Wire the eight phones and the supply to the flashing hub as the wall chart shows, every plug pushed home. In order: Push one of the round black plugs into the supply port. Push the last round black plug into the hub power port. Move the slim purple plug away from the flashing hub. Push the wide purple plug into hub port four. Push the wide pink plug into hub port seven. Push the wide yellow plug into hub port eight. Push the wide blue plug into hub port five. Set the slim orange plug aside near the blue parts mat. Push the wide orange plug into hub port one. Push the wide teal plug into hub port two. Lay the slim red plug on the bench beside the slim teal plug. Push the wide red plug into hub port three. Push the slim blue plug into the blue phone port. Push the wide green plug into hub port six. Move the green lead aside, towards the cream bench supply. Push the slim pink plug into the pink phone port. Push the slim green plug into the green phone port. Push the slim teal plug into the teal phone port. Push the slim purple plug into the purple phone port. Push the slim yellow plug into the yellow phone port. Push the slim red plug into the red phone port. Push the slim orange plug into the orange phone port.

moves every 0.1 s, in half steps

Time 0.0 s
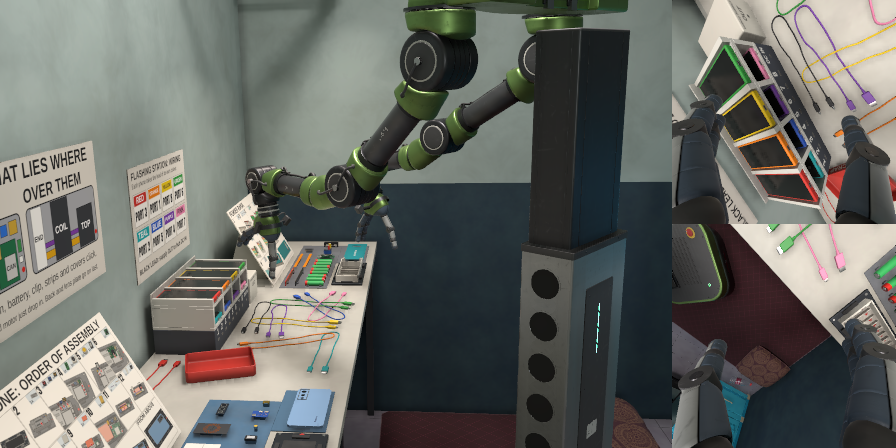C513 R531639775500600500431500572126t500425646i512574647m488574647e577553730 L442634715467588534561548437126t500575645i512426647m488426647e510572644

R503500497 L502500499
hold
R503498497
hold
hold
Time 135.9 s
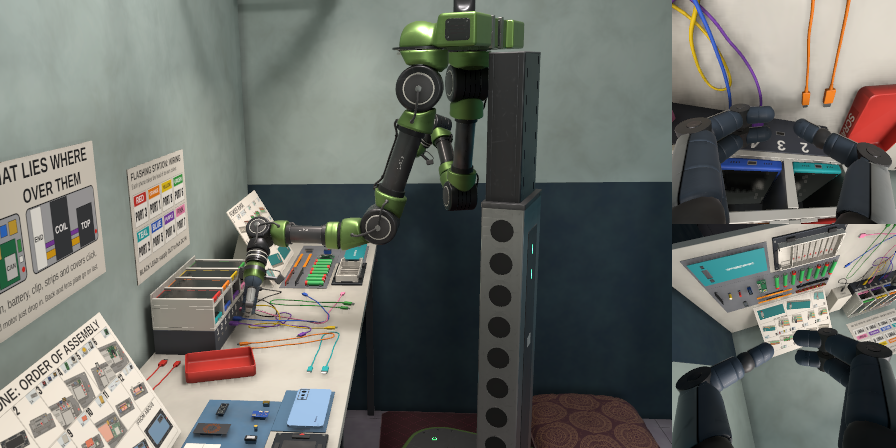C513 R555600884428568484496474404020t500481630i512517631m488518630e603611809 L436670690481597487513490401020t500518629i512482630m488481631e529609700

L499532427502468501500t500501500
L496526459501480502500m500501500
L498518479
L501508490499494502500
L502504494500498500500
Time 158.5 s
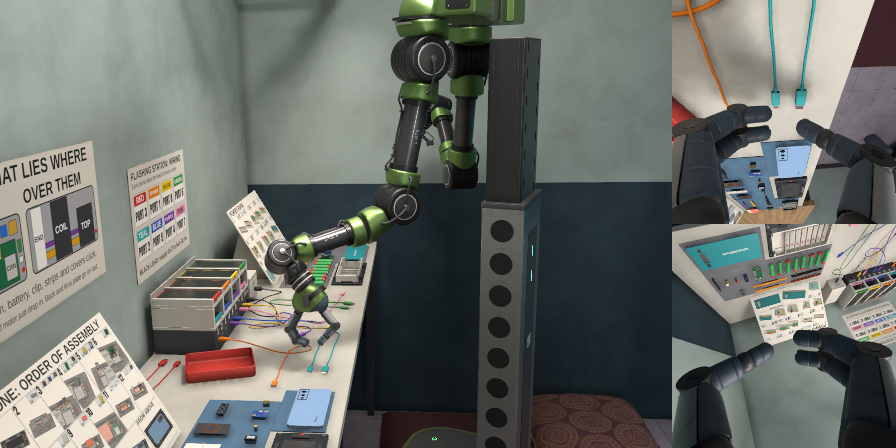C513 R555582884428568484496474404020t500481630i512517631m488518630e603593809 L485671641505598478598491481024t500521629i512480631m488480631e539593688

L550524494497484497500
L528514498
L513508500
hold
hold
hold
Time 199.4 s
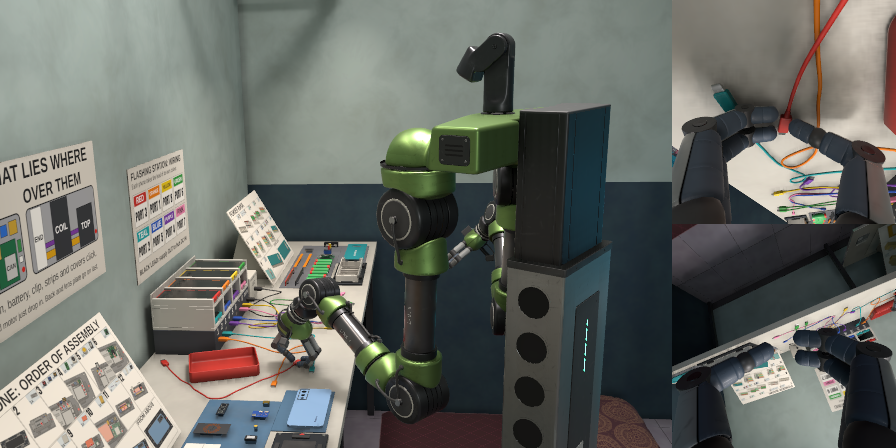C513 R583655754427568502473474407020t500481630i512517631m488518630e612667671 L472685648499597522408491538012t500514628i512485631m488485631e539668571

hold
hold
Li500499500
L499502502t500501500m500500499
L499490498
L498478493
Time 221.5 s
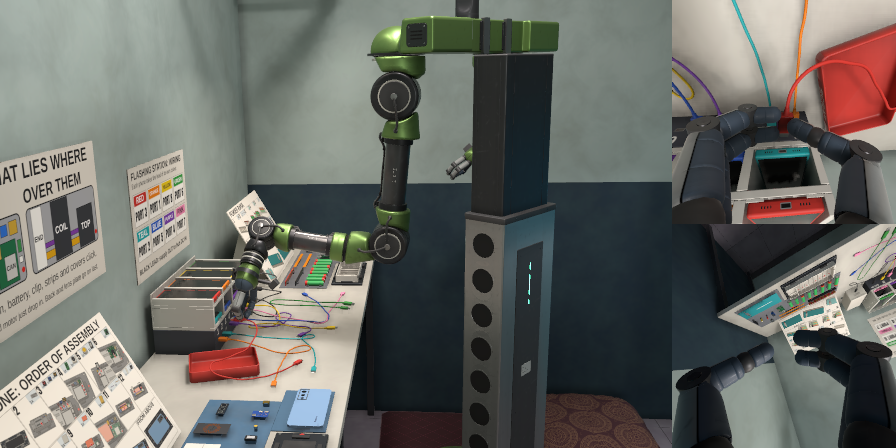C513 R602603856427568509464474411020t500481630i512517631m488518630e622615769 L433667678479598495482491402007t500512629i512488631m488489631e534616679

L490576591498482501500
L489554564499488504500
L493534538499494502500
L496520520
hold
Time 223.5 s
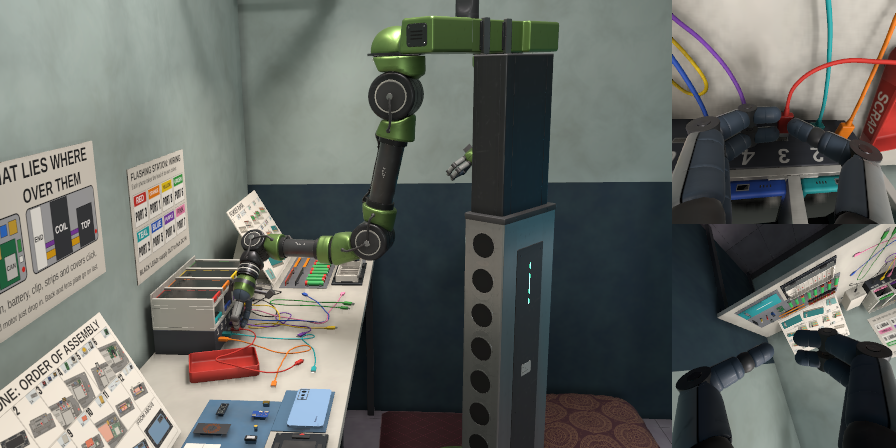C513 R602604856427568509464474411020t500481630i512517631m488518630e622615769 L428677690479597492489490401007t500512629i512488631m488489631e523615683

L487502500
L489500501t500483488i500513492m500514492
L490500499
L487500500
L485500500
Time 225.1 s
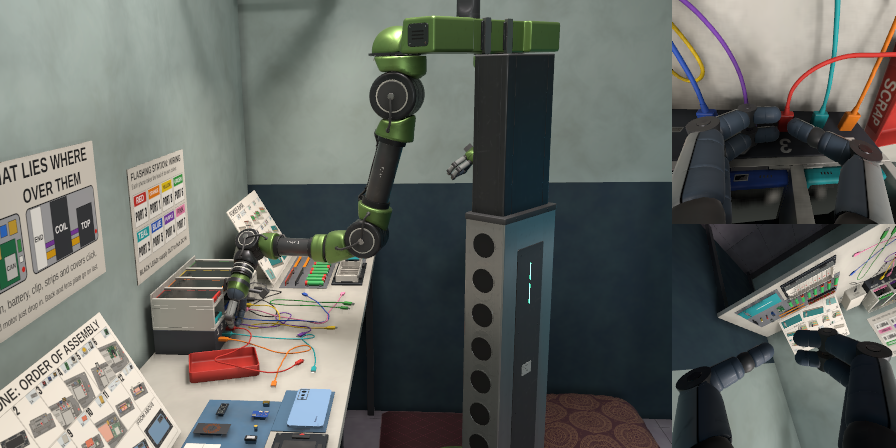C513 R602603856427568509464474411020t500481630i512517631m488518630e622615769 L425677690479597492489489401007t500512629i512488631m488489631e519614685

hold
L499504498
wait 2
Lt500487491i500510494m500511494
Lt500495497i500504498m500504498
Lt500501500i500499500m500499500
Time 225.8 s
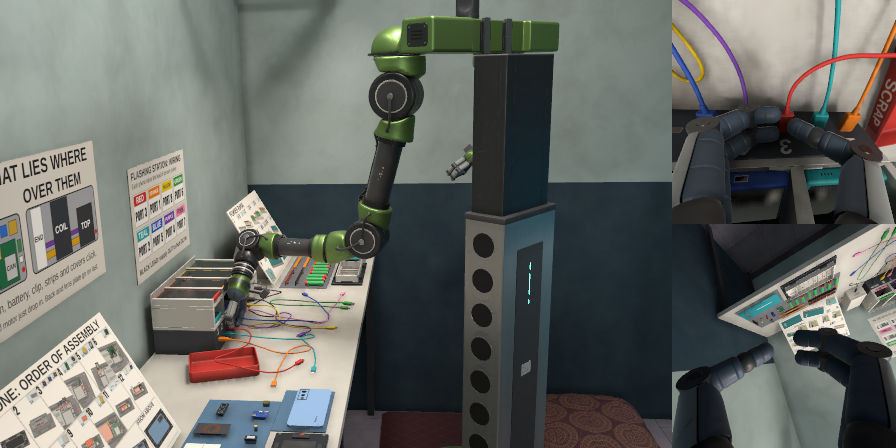C513 R602604856427568509464474411020t500481630i512517631m488518630e622615769 L425677690479597492489490401007t500512629i512488631m488489631e519614685

Lt500502500i500498500m500498500
Lt500504500i500496500m500496500
Lt500505500i500495500m500495500
L498502499t500507500i500491500m500491500
Li500491500m500490500
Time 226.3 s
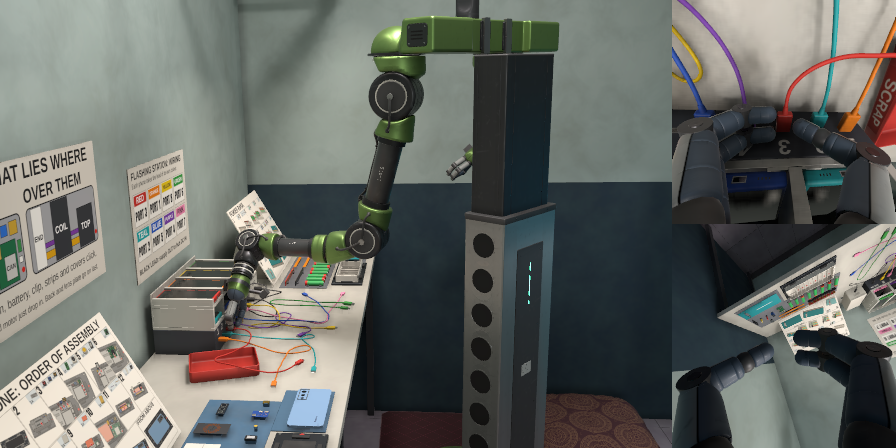C513 R602603856427568509464474411020t500481630i512517631m488518630e622615769 L425677690479597492489490401019t500519629i512483630m488483630e519614685

Li500492501m500491501
Li500494501
L500500500
L504490501
L510476501i500498501
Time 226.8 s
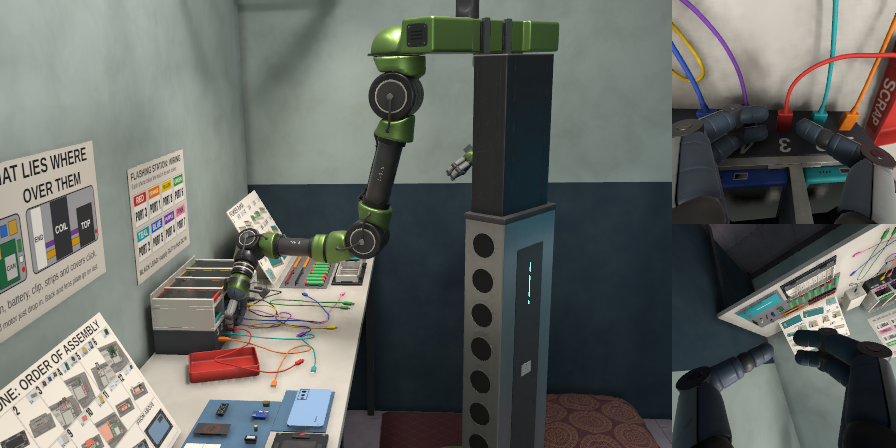C513 R602604856427568509464474411020t500481630i512517631m488518630e622615769 L425676690479597492489490401028t500521629i512476630m488476631e520614684

L516460501i500501501m500500501
L521454506500502500500t500498500i500503500m500503500
L539464539498514499500i500505500m500505499
L556480577497528497500i500501500m500502499
L568494608495540496500t500494497i500504498m500504498
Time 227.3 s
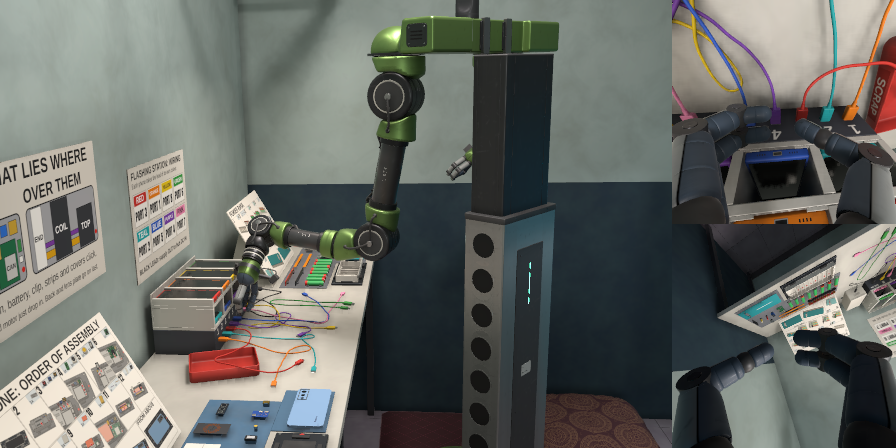C513 R602603856427568509464474411020t500481630i512517631m488518630e622615769 L433668699478597493479488403023t500519629i512479631m488479630e526615684

L572500624497546497500t500499500i500501500m500501500
L570502629499548496500t500496498i500504499m500504499
L567504633501548496500t500503502i500501501m500501501
L565506632502546499500
L562508633502546499500
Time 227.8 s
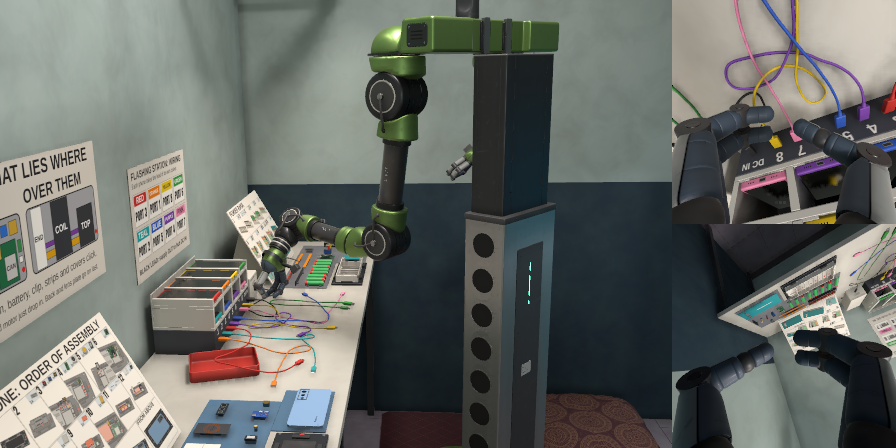C513 R602604856427568509464474411020t500481630i512517631m488518630e622615769 L448668729478598499446487417020t500518629i512482631m488482631e532616684

L560510633504546499500
L560510635504546499500
L562512635506544500500
L561514637506542500500
L562518633507540498500
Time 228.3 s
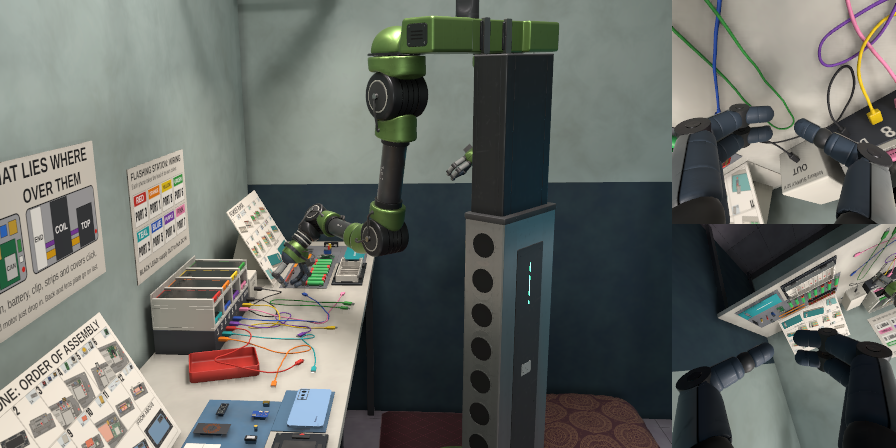C513 R602604856427568509464474411020t500481630i512517631m488518630e622615769 L462670760479598508421488440020t500519630i512482631m488482631e531615690

L560520629505538497500
L550518605505530497500
L536516575504522499500
L522510544504514499500
L512508522
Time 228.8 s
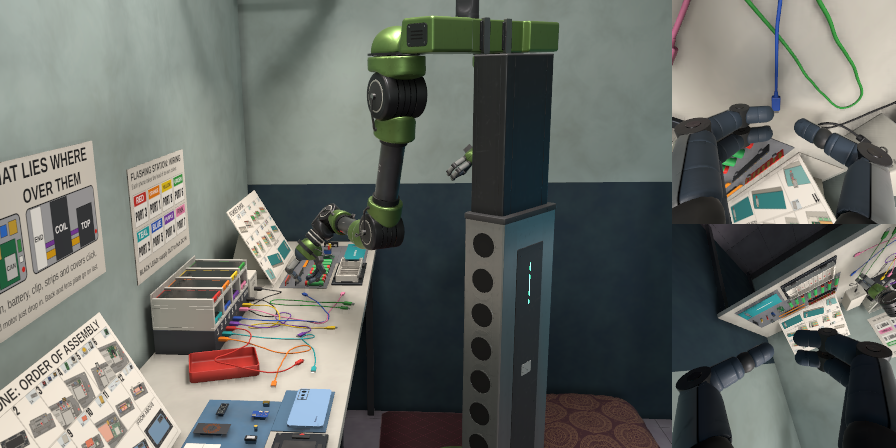C513 R602604856427568509464474411020t500481630i512517631m488518630e622615769 L471674779482597514411490456020t500519630i512482631m488482631e530613699

hold
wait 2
L501502498
hold
hold
L500518500500496500500
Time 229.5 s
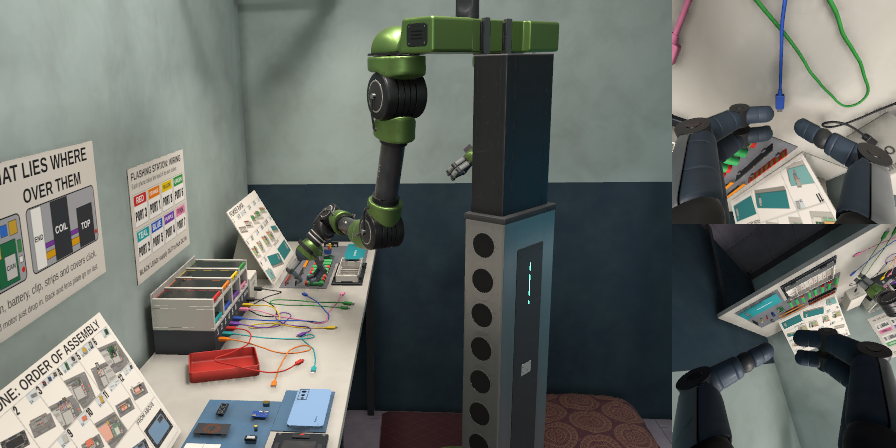C513 R602604856427568509464474411020t500481630i512517631m488518630e622615769 L471674780483597515411491456020t500519630i512482631m488482631e530613700

L499536502500492500500
L499546504500492500500
L499548502
L499540502
L501532498
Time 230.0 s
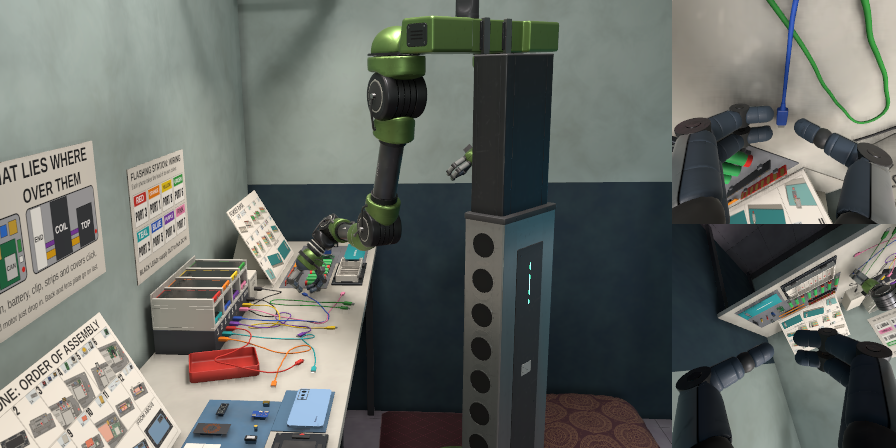C513 R602604856427568509464474411020t500481630i512517631m488518630e622615769 L471683781482597514412491453020t500519630i512482631m488482631e529612703

L501522498
L501514496
L501508498
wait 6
L499502498
L497502497t500496500i500504501m500504500
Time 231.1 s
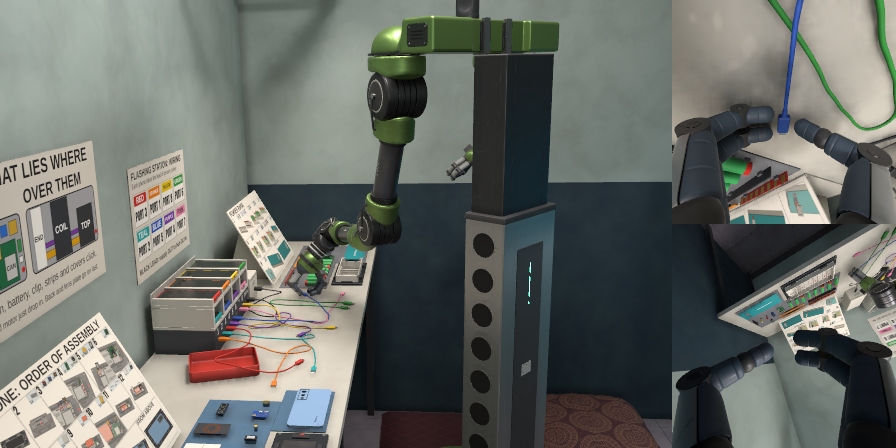C513 R602604856427568509464474411020t500481630i512517631m488518630e622615769 L471685781482597514412491453020t500519630i512482630m488482631e528612704

Lt500495500m500505500
Lt500495500i500505500m500505500
Lt500495500i500505500m500505500
Lt500495500i500505500m500505500
Lt500495500i500505500m500505500
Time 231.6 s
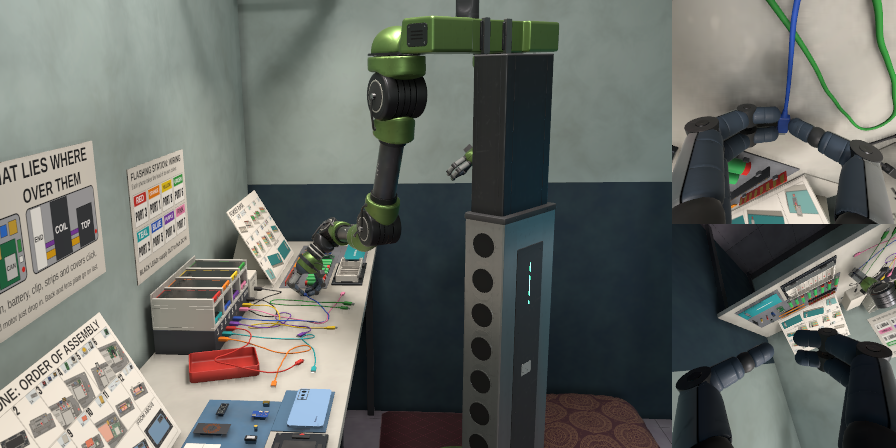C513 R602604856427568509464474411020t500481630i512517631m488518630e622615769 L471685781482597514412491453007t500512630i512488631m488488631e528612704

Lt500499500i500501500m500501500
Lt500497497i500502498m500503498
hold
Lt500495498i500504498m500504498
Lt500496499
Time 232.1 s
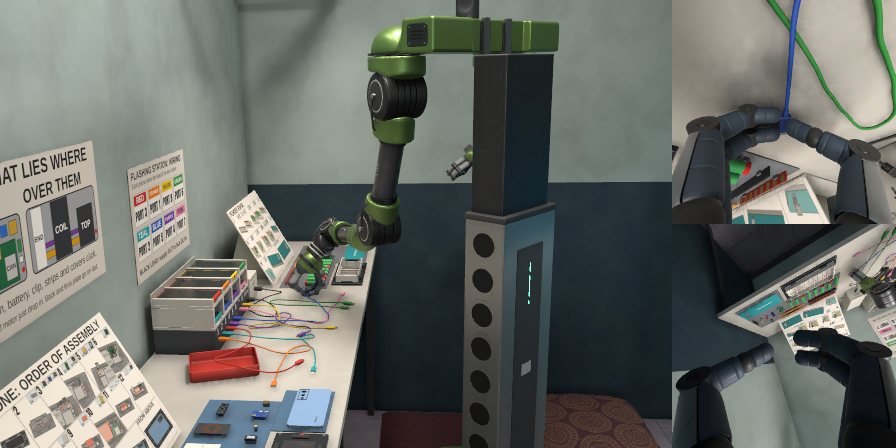C513 R602604856427568509464474411020t500481630i512517631m488518630e622615769 L471685781482597514412491453004t500510628i512489630m488489631e528612704

hold
Lt500496498i500505498m500505498
L501498496t500495497m500505497
L501490496i500506497m500506497
L504476493t500494497
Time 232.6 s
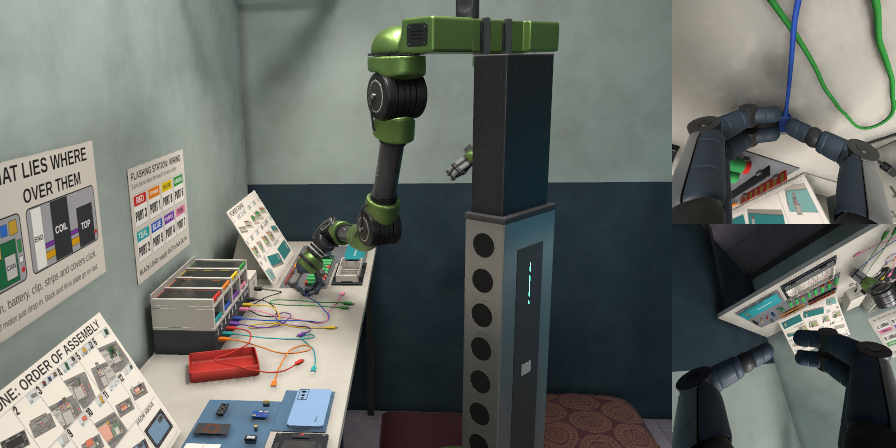C513 R602604856427568509464474411020t500481630i512517631m488518630e622615769 L471685781482597514412491453004t500510629i512489631m488489631e528612703

L503464484500498500500t500493496
L491448460499488502500i500507496m500507496
L473436431498478501500
L457432406498468501500t500492495
L449436393498462501500
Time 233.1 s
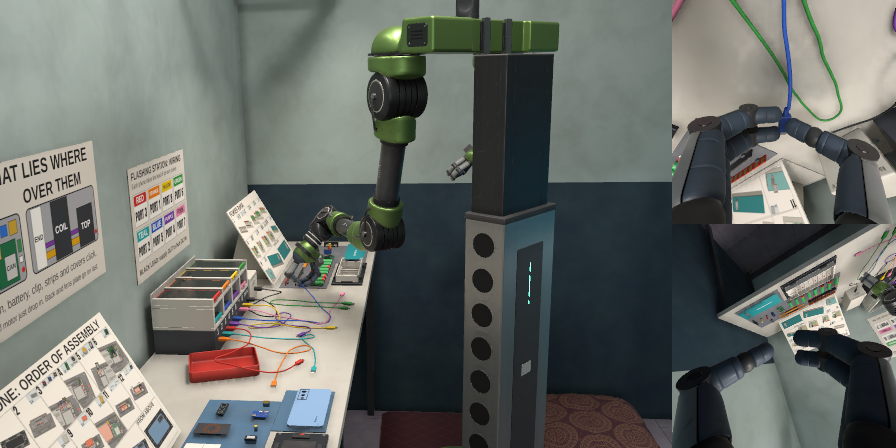C513 R602604856427568509464474411020t500481630i512517631m488518630e622615769 L467673770480597511418490443004t500510629i512489631m488489631e530614696

L445448383498460501500t500490494i500508496m500508496
L442458378498458499500
L441468376498456499500
L440478373499456498500t500489493i500509495m500509495
L438486373498456499500
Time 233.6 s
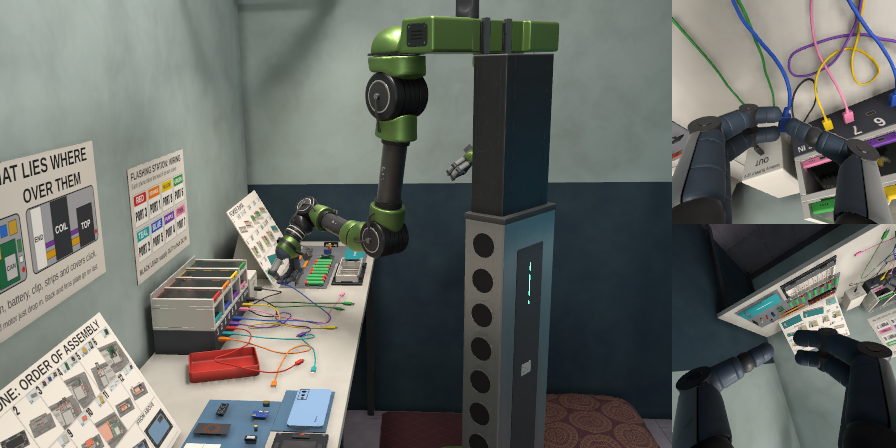C513 R602604856427568509464474411020t500481630i512517631m488518630e622615769 L454663743478598504441490420003t500510629i512489631m488489631e531615688

L438492373498456499500t500488492i500510494m500510494
L436498372498454499500
L436504372500454500500t500487491i500511494m500511494
L433512374499456502500
L436516379501460504500
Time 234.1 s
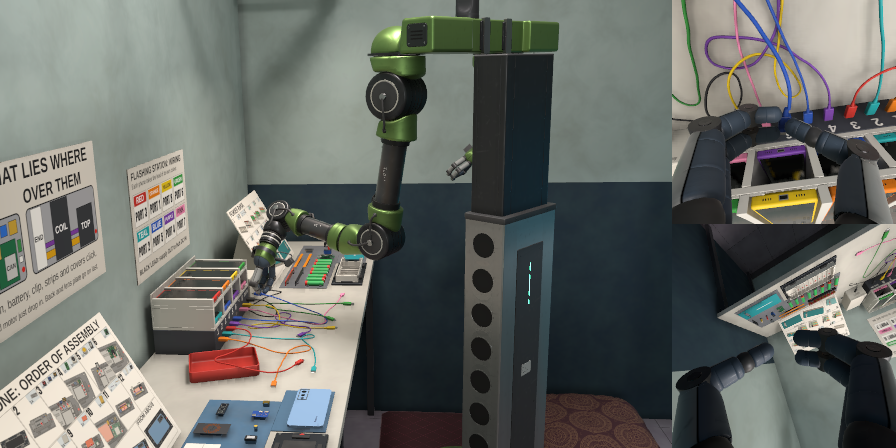C513 R602604856427568509464474411020t500481630i512517631m488518630e622615769 L440662715479598497471491405003t500510629i512489631m488489631e528615685

L448518403501468504500t500486490i500512493m500512493
L461516430501476502500
L475510457499486502500t500485488i500513492m500513492
L487506475
L495504488
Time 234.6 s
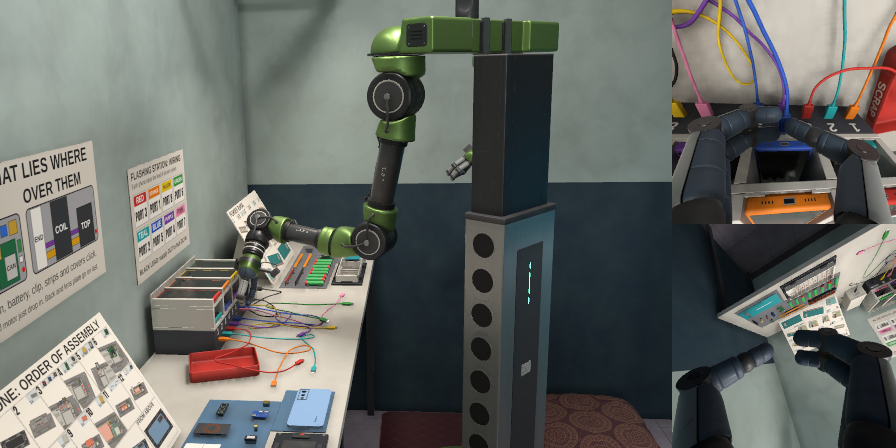C513 R602603856427568509464474411020t500481630i512517631m488518630e622615769 L432665700479597494488491401003t500510629i512489631m488489631e524615685

L499504496499498502500t500484488m500514492
L501502498
hold
hold
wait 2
L490502499
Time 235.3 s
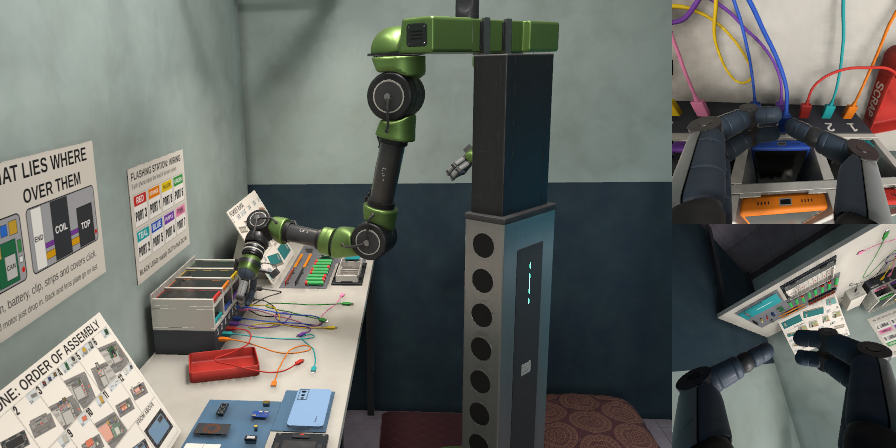C513 R602604856427568509464474411020t500481630i512517631m488518630e622615769 L431665699478597493489491401003t500510629i512489631m488489631e524615685

L479502500
L475502501
L479502502
L485502500
L488500498
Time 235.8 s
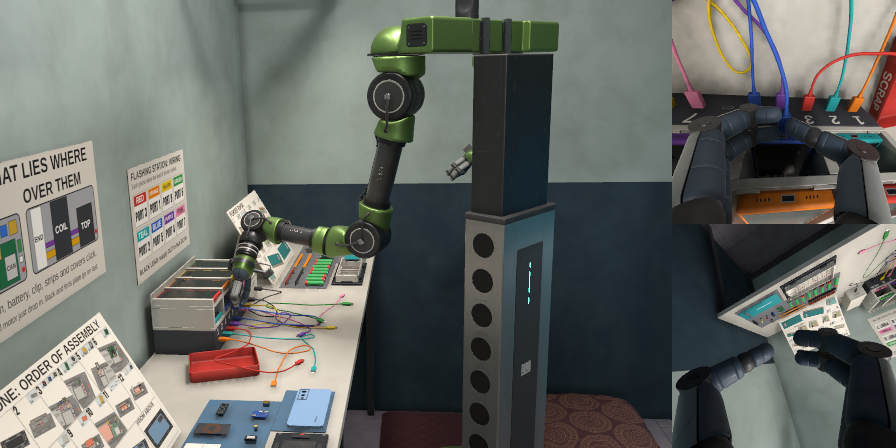C513 R602604856427568509464474411020t500481630i512517631m488518630e622615769 L427665700478597493489491401003t500510629i512489631m488489631e520614686

L490500499
L492500500
L489500501500500500500
L489500501
L489500501
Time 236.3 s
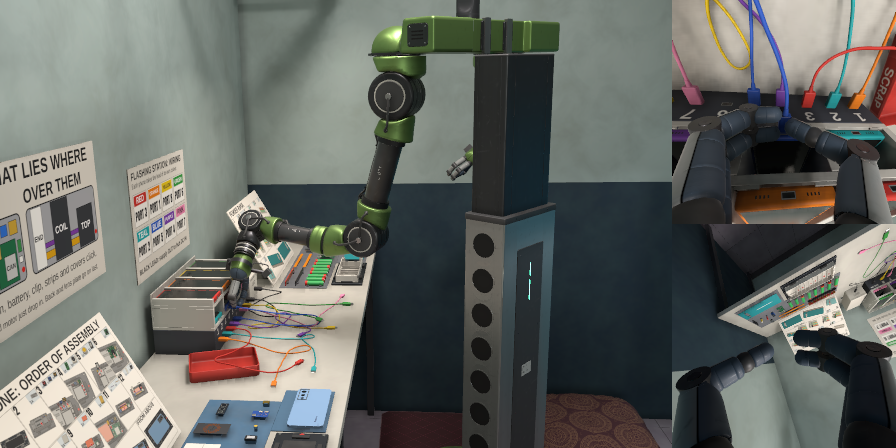C513 R602604856427568509464474411020t500481630i512517631m488518630e622615769 L426665700479597493489491401003t500510629i512489631m488489631e518614687

hold
hold
hold
Li500514491
hold
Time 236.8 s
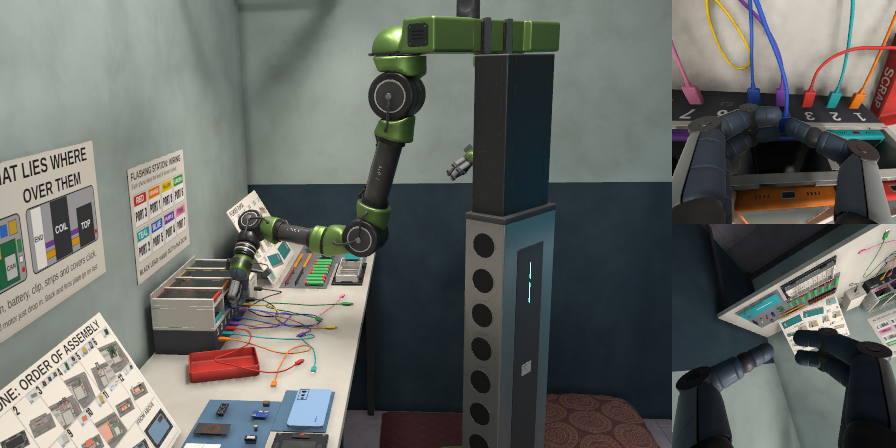C513 R602603856427568509464473411020t500481630i512517631m488518630e622615769 L426665700479597493489491401003t500510629i512489631m488489631e518614687

hold
L487504500
L484500499
hold
hold
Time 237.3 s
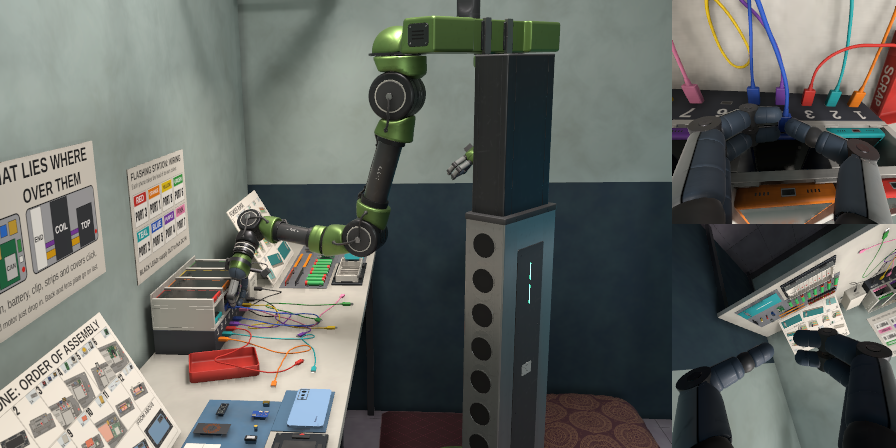C513 R603603856427568509464474411020t500481630i512517631m488518630e622615769 L425665700479598493489490401003t500510629i512489631m488489631e518613687

L491502502
L496502501
hold
hold
hold
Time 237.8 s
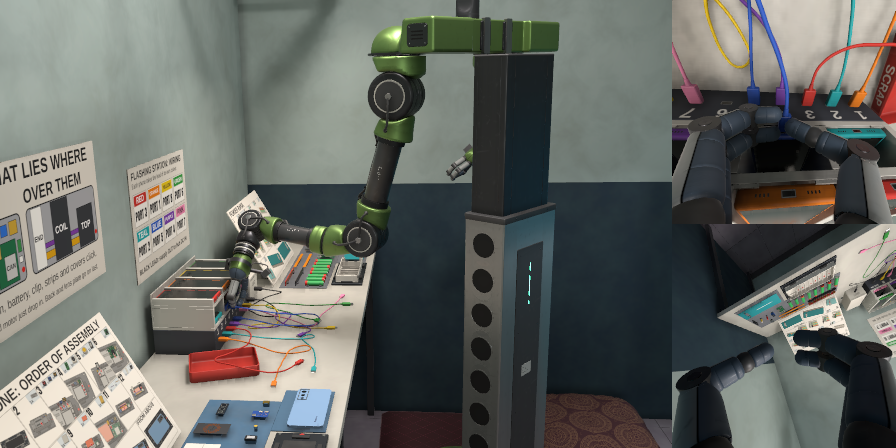C513 R602604856427568509464474411020t500481630i512517631m488518630e622615769 L425665700478597493489491401003t500510629i512489631m488489631e518614687

L496500499
hold
hold
hold
hold
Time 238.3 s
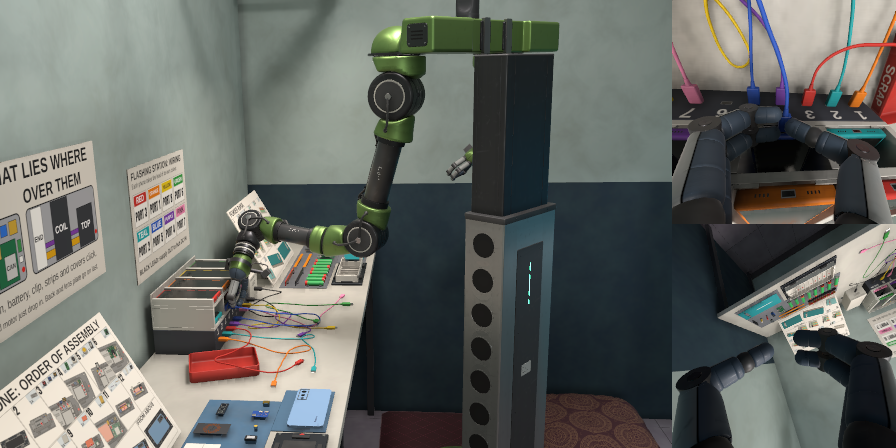C513 R602604856427568509464474411020t500481630i512517631m488518630e622615769 L425665700478597493489491401003t500510629i512489631m488489631e519614687

hold
hold
hold
Lt500490493i500509495m500509495
Lt500498499i500502499m500502499
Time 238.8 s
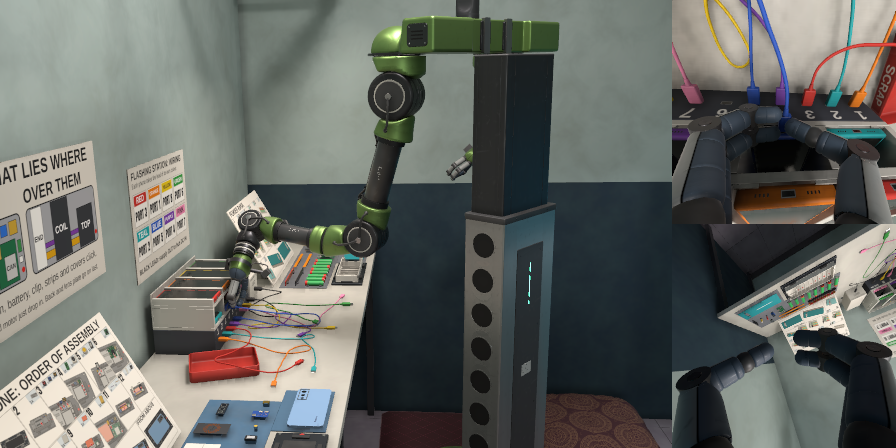C513 R602604856427568509464474411020t500481630i512517631m488518630e622615769 L425665700478597493489491401004t500510629i512489631m488489632e519614687

Lt500501500i500499500m500499500
Lt500503500i500497500m500497500
Lt500504500i500496500m500495500
Lt500506500i500494500m500493500
Li500496500m500493500
Lt500504500m500493500
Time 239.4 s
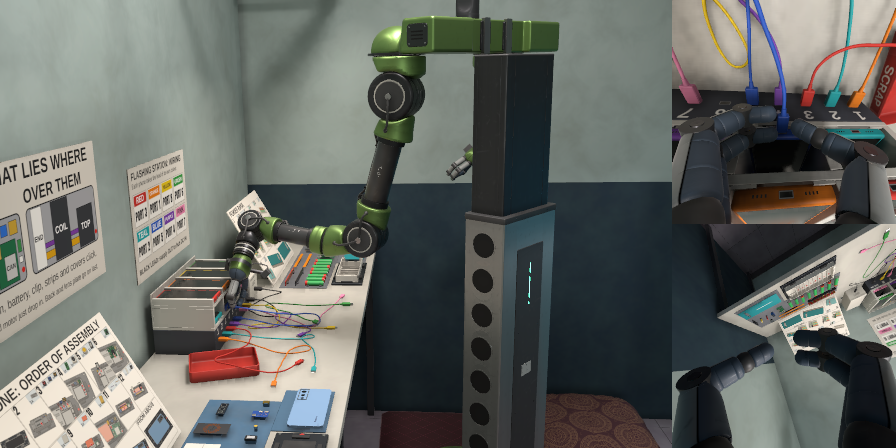C513 R602603856427568509464474411020t500481630i512517631m488518630e622615769 L425665699478597493489491401014t500516629i512484631m488487630e518614687

Lt500502501m500493501
L497500503m500493501
L499502502504500501500
L504504501514500502500
L507508498520500504500m500494502
L507510498
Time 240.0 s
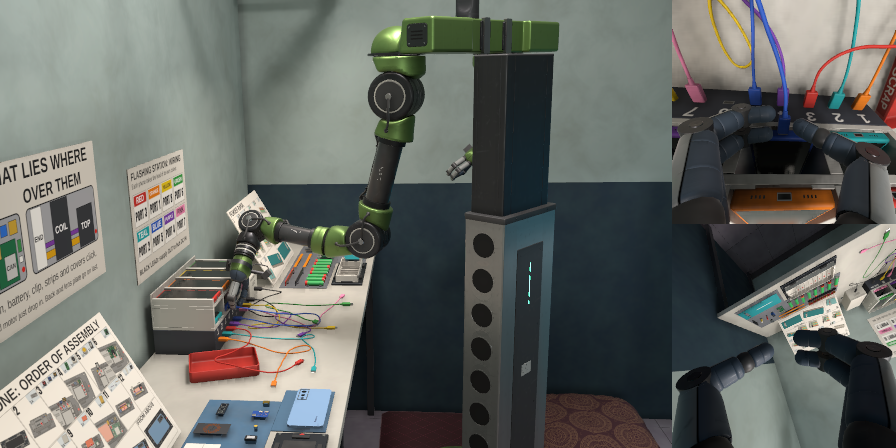C513 R602604856427568509464474411020t500481630i512517631m488518630e622615769 L426666700477597500488497401019t500517630i512483631m488481630e521614685

L504510495m500499501
L503508497502500499500m500503500
Lm500504500
hold
Lt500495500i500506500m500506500
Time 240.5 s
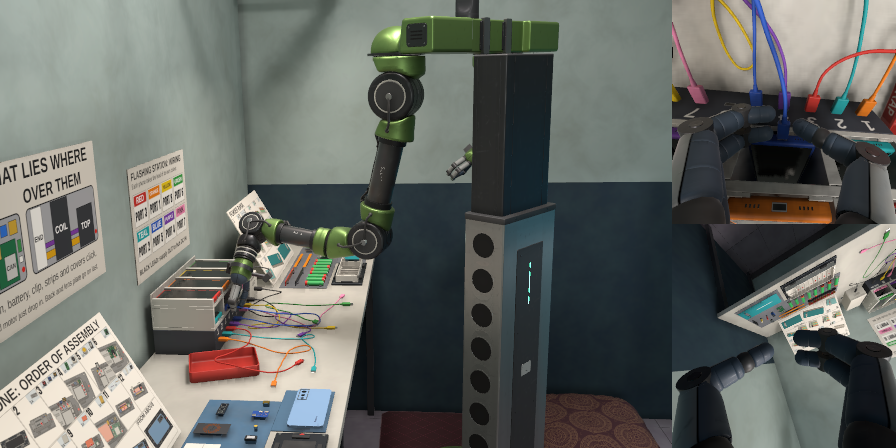C513 R602603856427568509464474411020t500481630i512517631m488518630e622615769 L426667700477597503489500401018t500517630i512483631m488482631e521614685

hold
Lt500495500m500506500
Lt500495499i500506499m500506499
Lt500500499i500506499m500501499
Lt500498499i500502499m500503498
